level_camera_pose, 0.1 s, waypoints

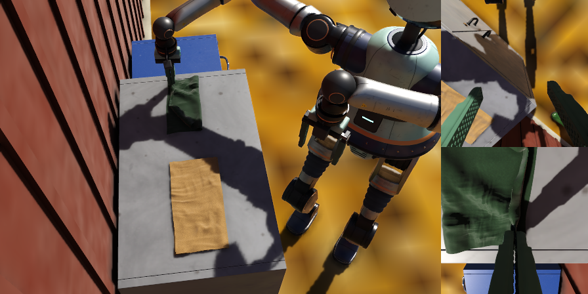R -173 1149 1083, 1 100 0, -100 1 -2, 2. L 235 904 618, 0 100 0, 82 0 -58, 80. Camera 1178, 0 82 57, 100 0 0
R457787521501600500400501498002 L559726404500600500582500442080

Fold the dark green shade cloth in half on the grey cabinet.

R455789521500600500400500495026
